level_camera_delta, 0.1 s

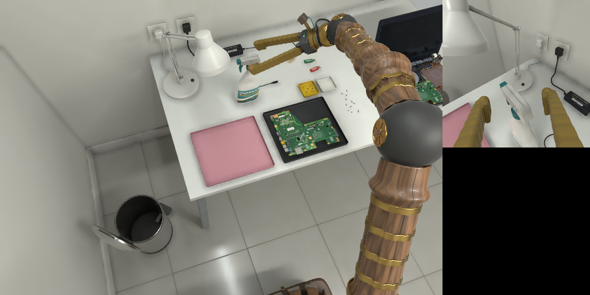R 135 947 854, -79 59 18, 22 0 98, 100. Camera 1980, 0 89 45, 100 0 0

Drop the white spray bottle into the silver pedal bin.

R485511503500500500481
